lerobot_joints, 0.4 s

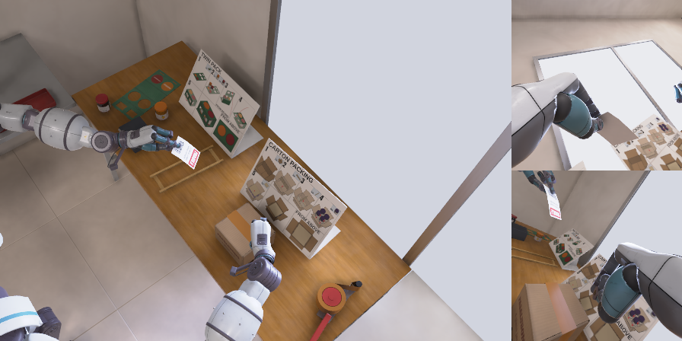R joints 90 55 -54 79 115 -43 -47, 898 -311 261, 34 38 -86, 57 65 51, 0, tips 30 55 100, 26 59 154, 8 54 93. L joints 111 57 -89 112 -41 -23 124, 833 92 395, 72 -52 -45, -37 26 -89, 0, tips 22 -49 152, 25 -63 155, 9 -56 79. Torso joints 434. Base. Camera 369 -836 1828, 37 39 -84, 78 -63 5
{"right_j1.pos": 89.7, "right_j2.pos": 55.0, "right_j3.pos": -54.1, "right_j4.pos": 79.4, "right_j5.pos": 115.5, "right_j6.pos": -43.4, "right_j7.pos": -47.3, "right_grip.pos": 0, "right_thumb_x.pos": 29.9, "right_thumb_y.pos": 54.7, "right_thumb_z.pos": 99.7, "right_index_x.pos": 26.0, "right_index_y.pos": 59.4, "right_index_z.pos": 153.5, "right_middle_x.pos": 8.0, "right_middle_y.pos": 54.4, "right_middle_z.pos": 93.4, "left_j1.pos": 110.6, "left_j2.pos": 57.3, "left_j3.pos": -89.1, "left_j4.pos": 112.0, "left_j5.pos": -40.5, "left_j6.pos": -23.2, "left_j7.pos": 124.3, "left_grip.pos": 0, "left_thumb_x.pos": 21.6, "left_thumb_y.pos": -48.6, "left_thumb_z.pos": 152.2, "left_index_x.pos": 25.2, "left_index_y.pos": -63.3, "left_index_z.pos": 154.7, "left_middle_x.pos": 8.8, "left_middle_y.pos": -56.1, "left_middle_z.pos": 78.8, "t1.pos": 434.3, "forward.pos": 0.0, "left.pos": 0.0, "turn_left.pos": 0.0}

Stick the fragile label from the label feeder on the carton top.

{"right_j1.pos": 89.1, "right_j2.pos": 53.5, "right_j3.pos": -52.7, "right_j4.pos": 77.0, "right_j5.pos": 117.7, "right_j6.pos": -45.2, "right_j7.pos": -51.1, "right_grip.pos": 0, "right_thumb_x.pos": 30.0, "right_thumb_y.pos": 55.0, "right_thumb_z.pos": 99.7, "right_index_x.pos": 26.0, "right_index_y.pos": 58.9, "right_index_z.pos": 153.7, "right_middle_x.pos": 8.0, "right_middle_y.pos": 54.4, "right_middle_z.pos": 93.3, "left_j1.pos": 95.4, "left_j2.pos": 46.8, "left_j3.pos": -73.2, "left_j4.pos": 102.0, "left_j5.pos": -64.0, "left_j6.pos": -9.6, "left_j7.pos": 139.1, "left_grip.pos": 0, "left_thumb_x.pos": 25.4, "left_thumb_y.pos": -60.6, "left_thumb_z.pos": 148.0, "left_index_x.pos": 27.6, "left_index_y.pos": -50.7, "left_index_z.pos": 150.2, "left_middle_x.pos": 8.8, "left_middle_y.pos": -56.2, "left_middle_z.pos": 78.8, "t1.pos": 434.7, "forward.pos": -0.1, "left.pos": 0.0, "turn_left.pos": 0.0}
